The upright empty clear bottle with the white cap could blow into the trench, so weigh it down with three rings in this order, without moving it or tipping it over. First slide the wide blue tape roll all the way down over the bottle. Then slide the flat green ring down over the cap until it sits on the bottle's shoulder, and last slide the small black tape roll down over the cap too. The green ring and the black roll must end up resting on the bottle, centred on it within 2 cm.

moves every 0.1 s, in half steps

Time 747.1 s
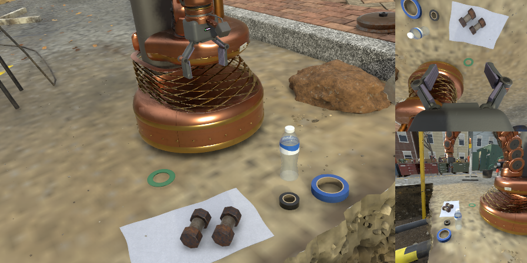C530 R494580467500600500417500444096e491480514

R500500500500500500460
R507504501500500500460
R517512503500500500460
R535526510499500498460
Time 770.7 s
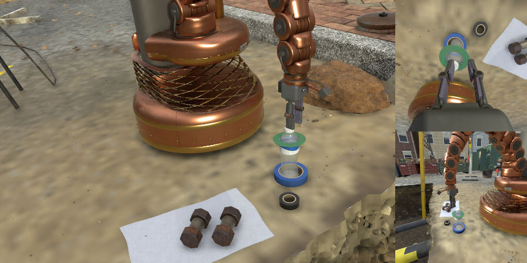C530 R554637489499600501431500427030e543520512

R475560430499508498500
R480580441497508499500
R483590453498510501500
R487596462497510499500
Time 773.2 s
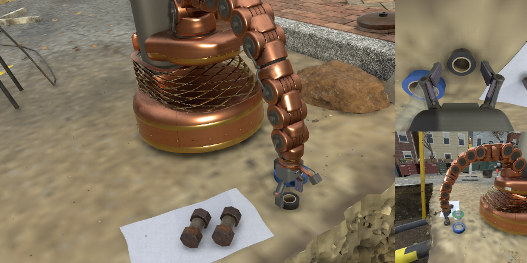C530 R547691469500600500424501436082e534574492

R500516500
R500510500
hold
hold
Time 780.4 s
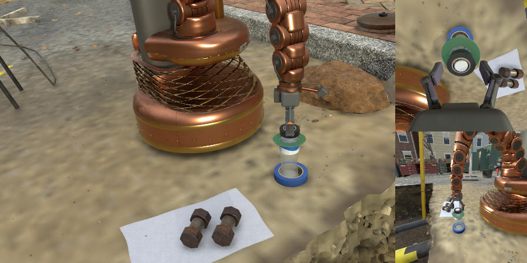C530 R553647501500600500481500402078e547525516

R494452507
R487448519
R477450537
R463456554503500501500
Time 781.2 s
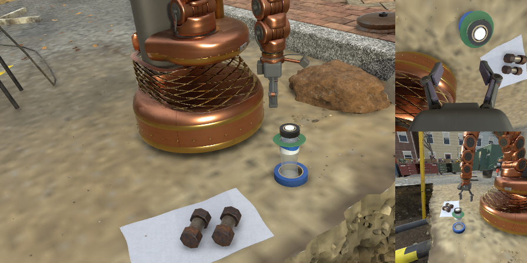C530 R543628517501600500481500402078e538506528

R489496514
hold
hold
hold
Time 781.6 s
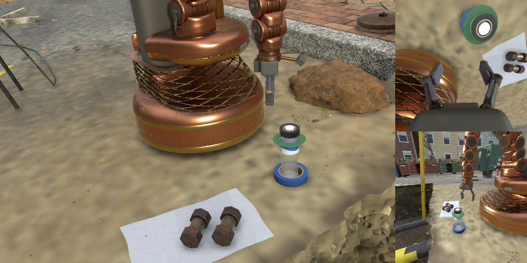C530 R541628518500600500481500402078e537505529

hold
hold
hold
hold
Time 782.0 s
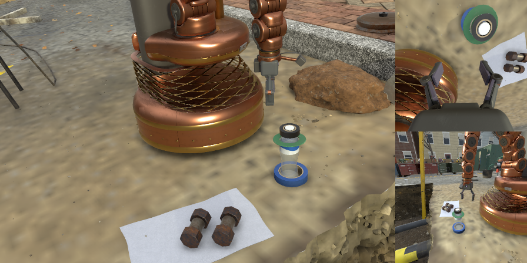C530 R541628518500600501481501402078e537506529

hold
hold
hold
hold
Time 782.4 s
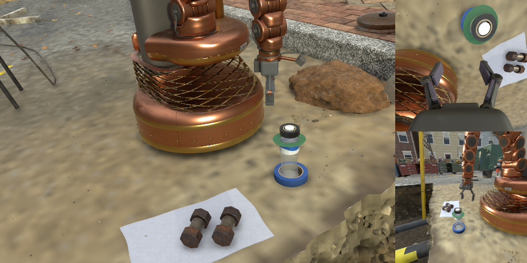C530 R541628518500600501481501402078e537506529

done
